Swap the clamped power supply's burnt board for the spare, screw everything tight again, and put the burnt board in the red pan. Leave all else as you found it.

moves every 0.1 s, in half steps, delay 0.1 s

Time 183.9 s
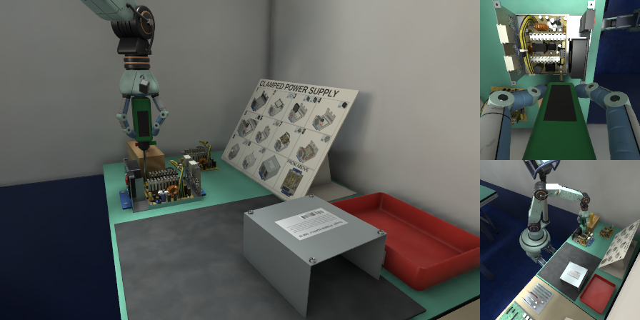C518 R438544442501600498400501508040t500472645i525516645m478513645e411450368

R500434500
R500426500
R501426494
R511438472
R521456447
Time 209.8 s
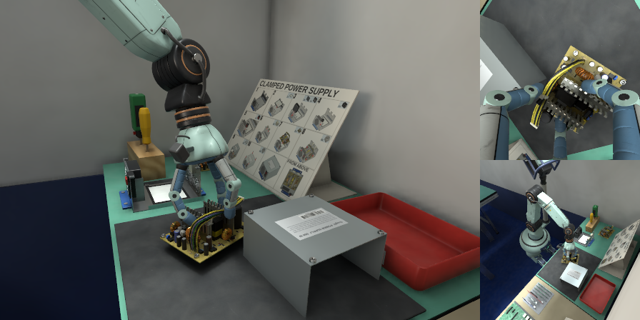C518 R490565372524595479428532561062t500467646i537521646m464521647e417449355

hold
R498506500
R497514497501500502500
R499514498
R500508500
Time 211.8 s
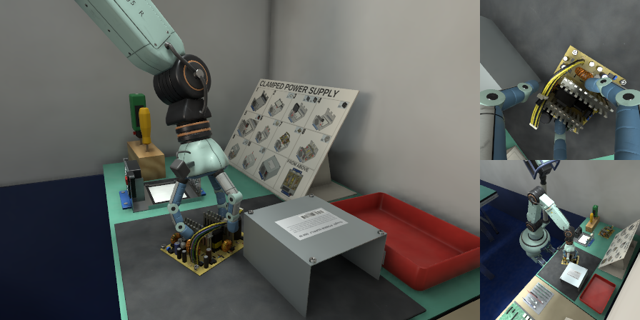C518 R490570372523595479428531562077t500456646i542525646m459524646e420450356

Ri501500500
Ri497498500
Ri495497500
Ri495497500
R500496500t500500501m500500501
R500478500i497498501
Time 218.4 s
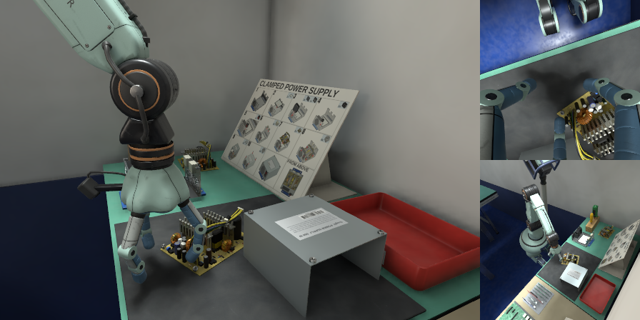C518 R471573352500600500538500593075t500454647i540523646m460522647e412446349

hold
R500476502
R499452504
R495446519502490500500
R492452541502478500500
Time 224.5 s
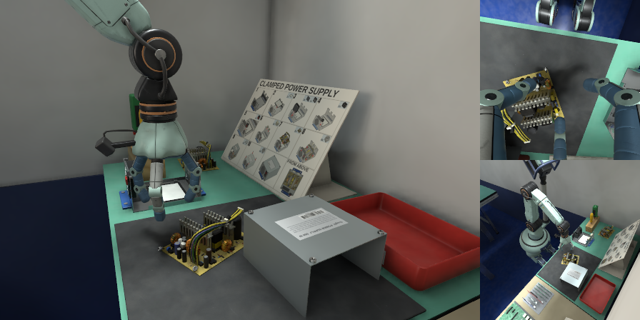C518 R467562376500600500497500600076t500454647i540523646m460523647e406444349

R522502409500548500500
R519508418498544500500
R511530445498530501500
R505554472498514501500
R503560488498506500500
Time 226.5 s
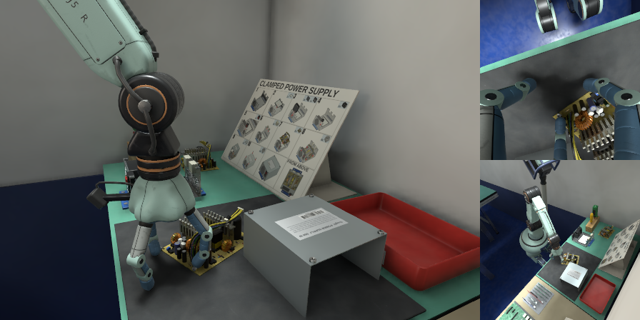C518 R472577354501600500538499593076t500454647i540523646m460524646e417448349

R495502497
R495502497m500497501
R497502495
R497500495m501496501
R497496497m502496501
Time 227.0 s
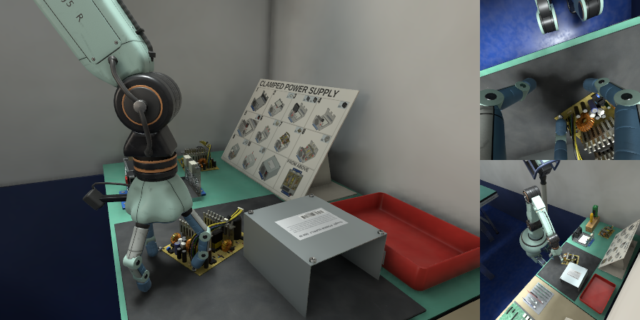C518 R472577353501600501538499593078t500454647i540523646m458526646e416447349

R497492497m503496500
R499486498
R499482498m501500499
R499484498m500501500
R499490498
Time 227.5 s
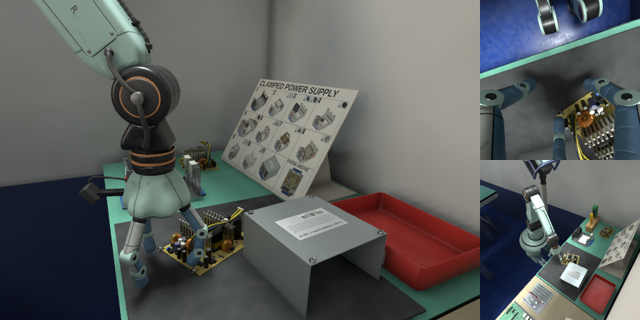C518 R471574352500600500538500593075t500454647i540523646m460521647e414446349

R498496500m500501500
hold
hold
hold
R500478500
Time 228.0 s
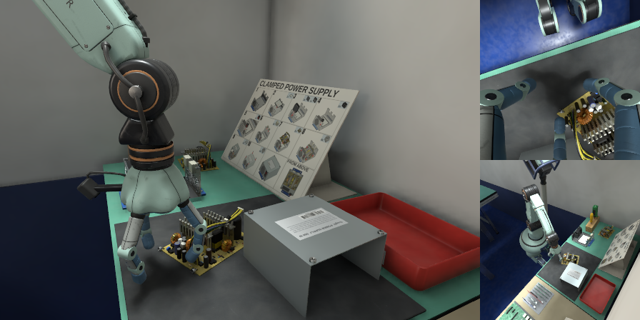C518 R470573352500600500538500593076t500454647i540523646m460523647e413446349

R502456500
R504444507497490497500
R513442515493474494500
R523462526490456491500
R530482536486442490500
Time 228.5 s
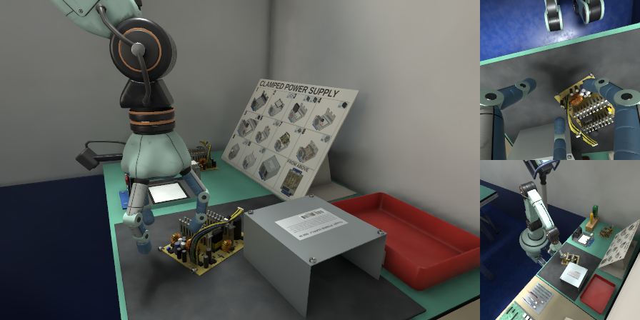C518 R473561354504600497525502597076t500454647i540523646m460523647e404444348

R533490541481436491500
R533490541480432491500
R535490543477430492500
R535492543475432494500
R535492541474434496500
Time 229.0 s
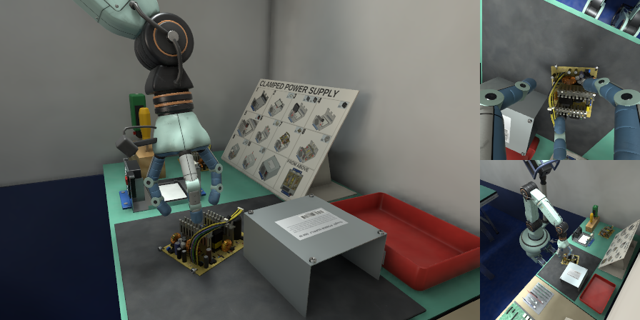C518 R482557365517597484463522591076t500454647i540523646m460523647e407444349

R532492538476440496500
R524494530480454497500
R516496520486468499500
R508498510492484500500
R503498503
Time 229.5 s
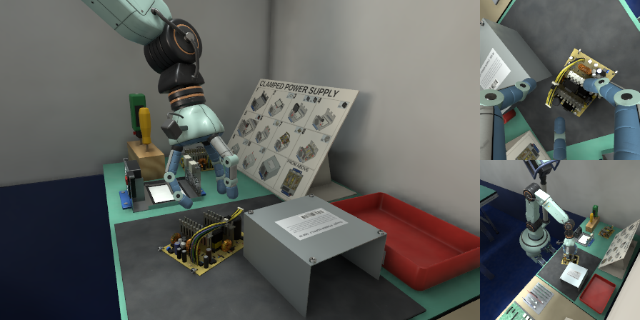C518 R489556373528593476430537561076t500454647i540523646m460523647e411446352

hold
hold
R499516498
R499532496
R499540496
R499542498
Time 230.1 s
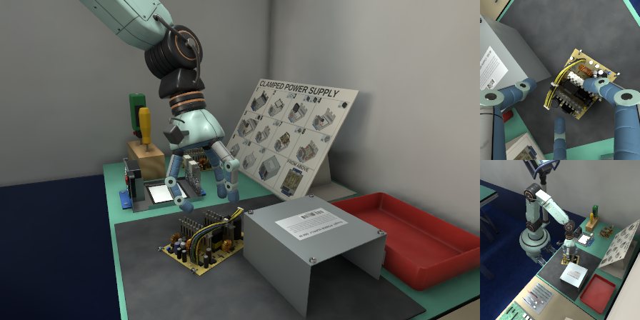C518 R490559373528593475429537560076t500454647i540523646m460523647e413447353

R499538498
R500530498
R500526500
R500526500
R500514500
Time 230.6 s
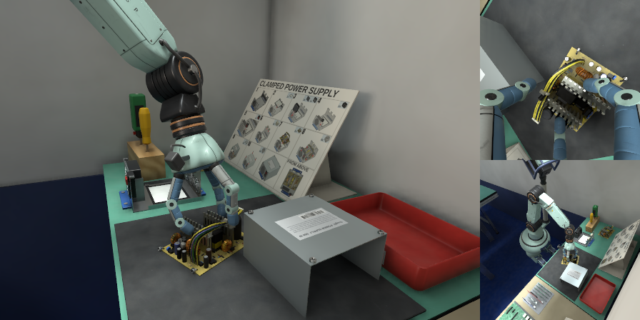C518 R489569372528593475429537560076t500454647i540523646m460523647e419449356

hold
hold
Rt500505499i496498500m505499500
hold
Rt500505500
Rt500505500i496498500m500501500
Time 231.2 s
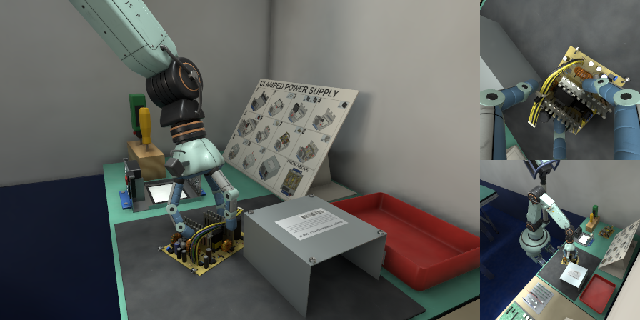C518 R489570372528593475429537560070t500458646i539521646m462521646e420450357

Rt500504500i500501500
Rt500505500
Rt500505500
Rt500502500i497499500m503499500
Rt500507498i488494498m511494498
Rt500513496i481489495m519489495
Rt500515495i479488494m521489494
Ri480489495
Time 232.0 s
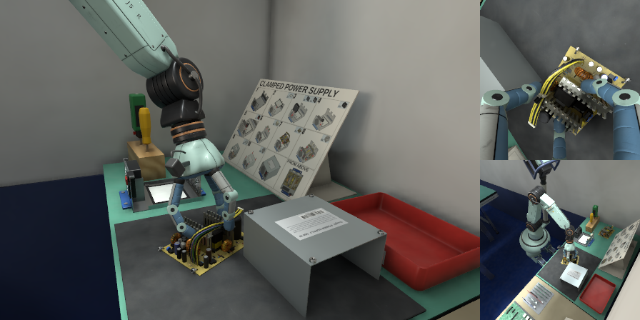C518 R489570372528593475429537560063t500464646i536520646m464520646e420450357

Ri480490495
R501500502
R503500505
R506500508
R508500510
R510500511
R511496513
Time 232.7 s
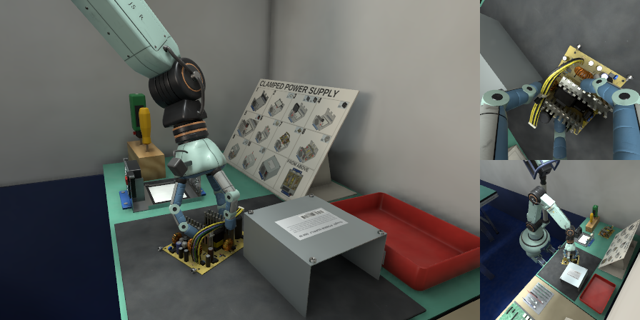C518 R490570373528593475429537560063t500464646i537519646m465520646e421450357

R513492515i478492494m517490495
R514488518
R518486521500500498500
R518486521t500512497i478490494m519490495
R518486521
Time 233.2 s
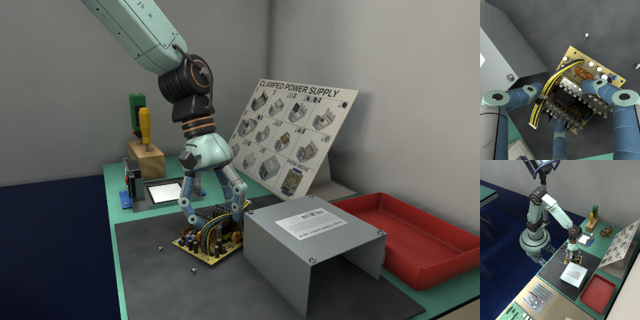C518 R493569377528593475429537560062t500466645i537521646m464520646e422451359

R516490520
R513494515t500511497i479488494m521490494
R508496510
R503498505
hold
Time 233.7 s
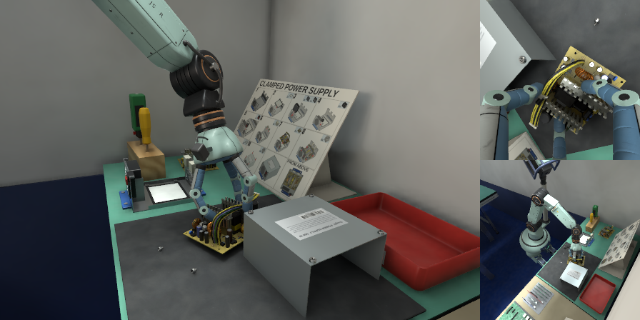C518 R498567382528593475430538560062t500466646i536521646m464520646e424453361

hold
R502502499505500505500i479490494m522491494
R505508497508500510500
R505510497504500507500
R500510498
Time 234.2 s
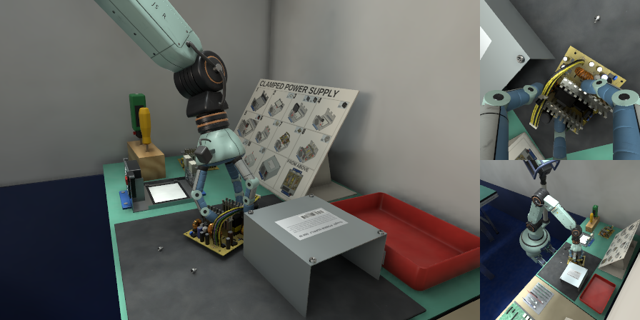C518 R498568382525594478428533561062t500466646i536521646m464520646e426454361

R498508501
R498506500
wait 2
R500504500t500505499i489495498m511496498
Rt500501500i499500500m501500500
Rt500498500i502501500m498501500
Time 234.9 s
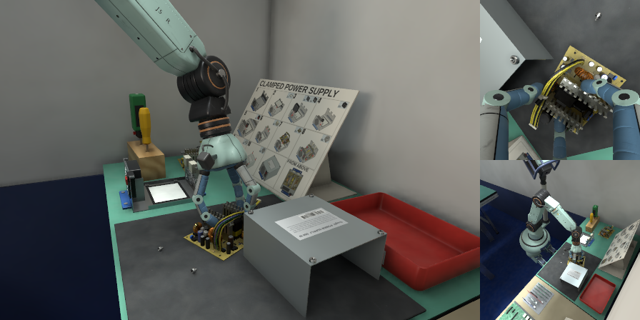C518 R498570382524595479428532561063t500465646i537521646m463520646e427454361

Rt500496500i504502500m497502500
Rt500490500i506504500m495504500
Rt500490500i507505501m495504500
Ri506505501m495505500
Rt500497501i505504501m495505501
hold
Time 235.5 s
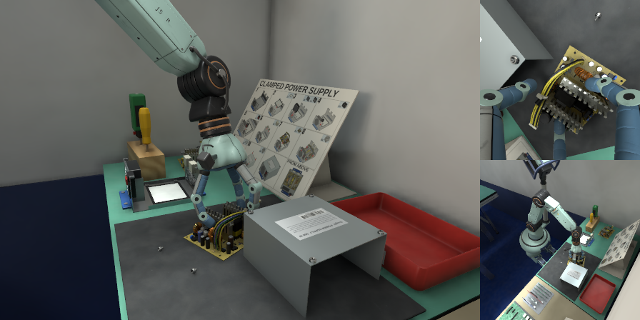C518 R498570382524595479428532561079t500454646i543525646m459523646e427454361

Rm496504501
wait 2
R500484500i501500500
R500460500m496504500
R499430504500498500500i496497500m502499500
R497416514500496500500i495497500m504497500
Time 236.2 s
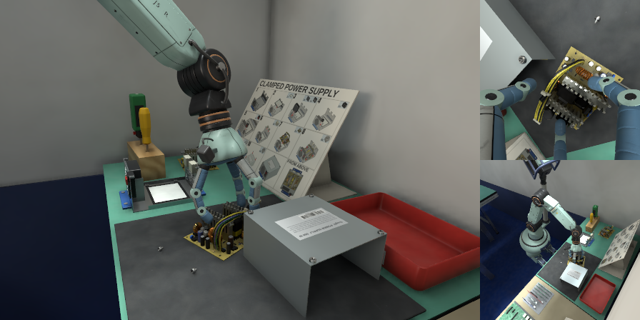C518 R499566382524595479428532561084t500454647i545526647m456526647e425453360

R488430540500490502500i495497500
R481454570501482502500m503498500
R477478587501476502500
R476494593501472502500
R475500597503472503500
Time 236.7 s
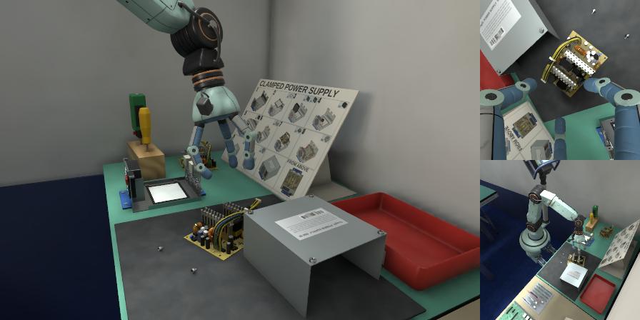C518 R495550396526595482420531551077t500454647i540523647m460524647e418450359

R474500599504472501500
R474500599502472500500
R474500599502472500500
R475500595502474500500
R475500597502472499500
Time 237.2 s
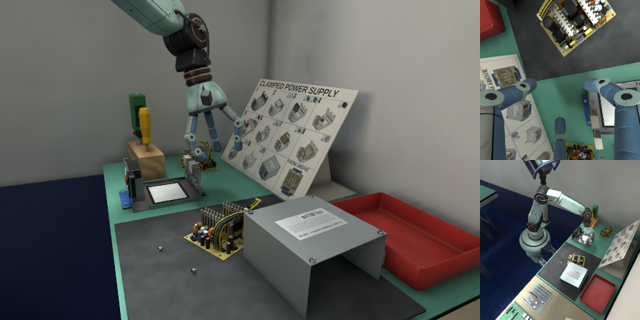C518 R488550423528595490409530529077t500454647i540523647m460524647e420453368

R474500599502472499500
R473500596502474499500
R473500594502474499500
R475498597502472499500
R474498599503472497500
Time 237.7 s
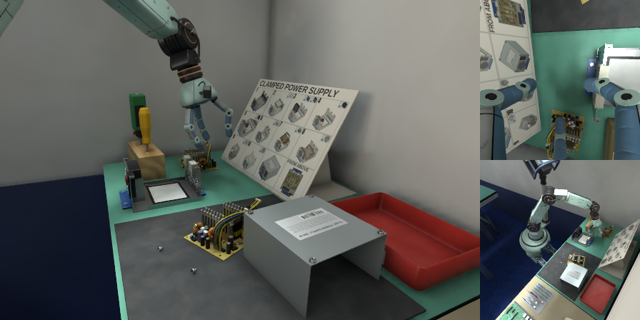C518 R480549450531595499405531505077t500454647i540523647m460524647e422459380

R475500597503472497500
R475502597501472494500
R473506594501472494500
R471518588501474494500
R471530577501474494500
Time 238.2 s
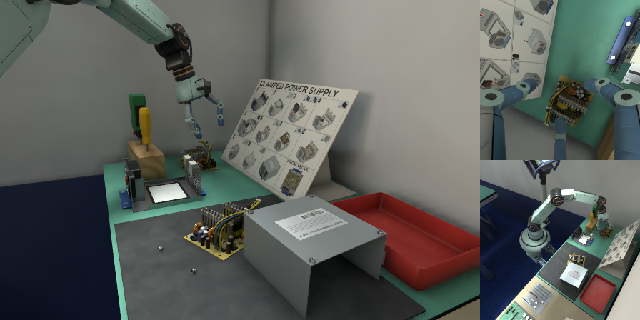C518 R473550477533594508408534480076t500454647i540523647m460524647e421468394

R478532557501480496500
R485526536502488499500
R492514517502494499500
R497504505
hold
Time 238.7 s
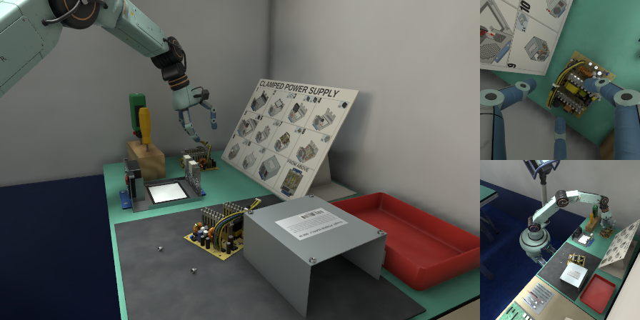C518 R468556491535593513414537466076t500454647i540523647m460524647e420475403

hold
R500516500
R500532500
R500540500
R500540500
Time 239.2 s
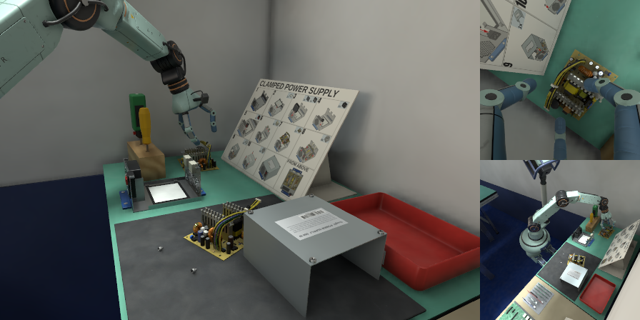C518 R468560491535593514414537466076t500454647i540523647m460524647e420476403

R500536500
R500532500
R500528500
R500524500
R500514500
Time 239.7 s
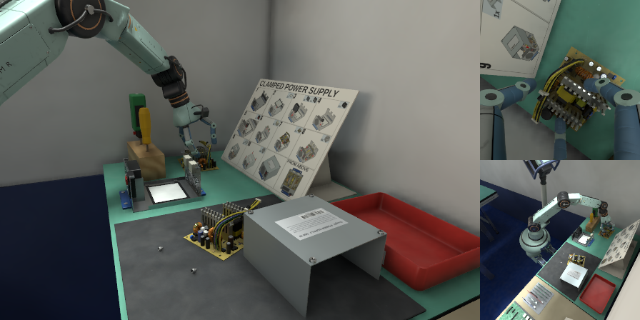C518 R468569491535593514414537466076t500454647i540523647m460524647e421479406

hold
hold
Rt500505500i495498500m505498500
hold
Rt500505500
Rt500506500m500501500
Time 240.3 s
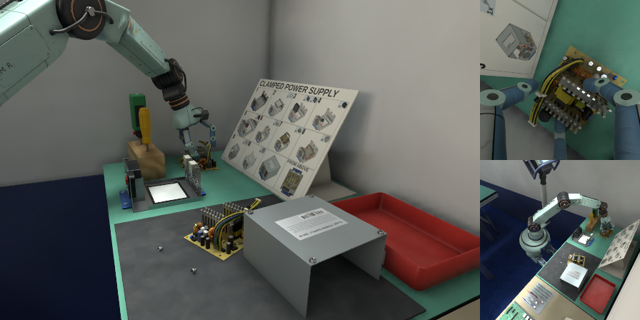C518 R467571491535593514414537466071t500457647i539522646m462521647e421480406

Rt500506500i495498500m500501500
Rt500506500i499500500
Rt500503499i496498500m504498500
Rt500509498i488493498m513493498
Rt500514495i480489495m520489494
Rt500516495i479488494m521488494
R502498500
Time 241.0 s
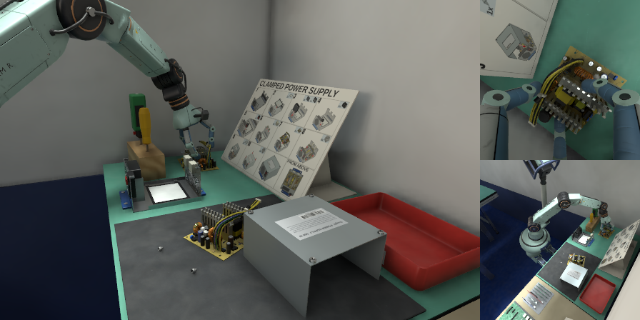C518 R467571491535593513414537466064t500463647i537521646m464520646e421480406

R500490500m520490494
R500482500
R500476500
R500470500t500511497i479490495m521489494
R500460500
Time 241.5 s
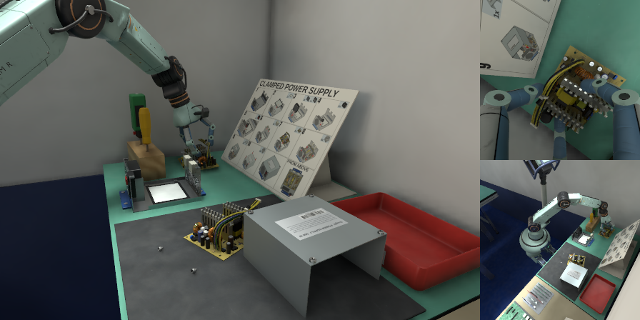C518 R468568491535593513414537466061t500467646i537520646m464520646e421479405

R500452500
R498446500
R498440500i478491494m521490494
R498438500
R501438496
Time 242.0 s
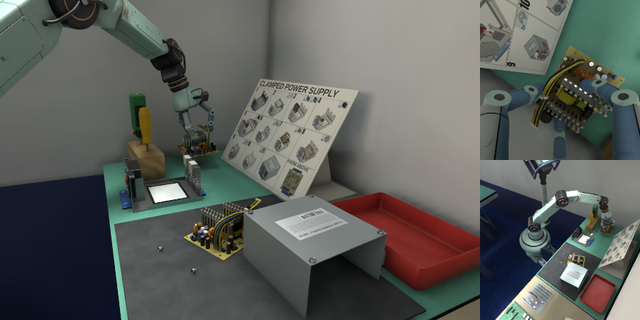C518 R468556491535593514414538466061t500467646i537520647m464520646e419475403

R505442487500502500500m522491494
R514452468500510500500
R524466444500518500500
R531480423498522501500
R534490409498526501500
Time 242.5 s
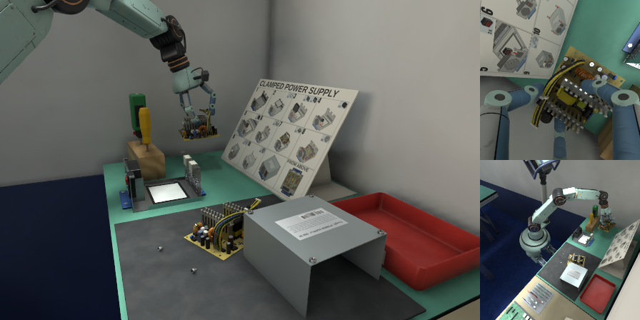C518 R471542484536593511412538473061t500468646i536521647m464520646e419469396

R537496404500528500500t500510497i478491493m523491493
R537496404500528500500
R537496406500528500500
R537496404498528500500
R537494404498528501500i477492493
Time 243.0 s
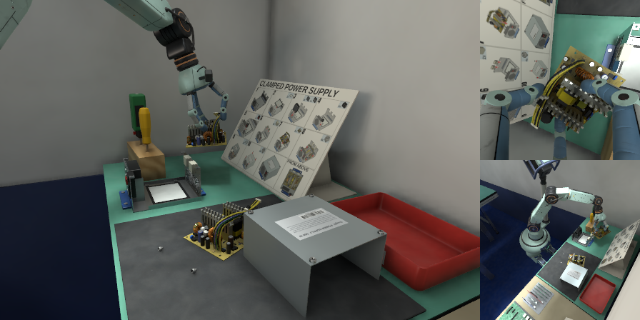C518 R481542458538593502407538496061t500468646i536521646m464521646e420459382

R537496404498528501500
R537496406500528500500
R537496406500528500500t500509497i477492493m523492493
R537496406498528501500
R537496404498528501500
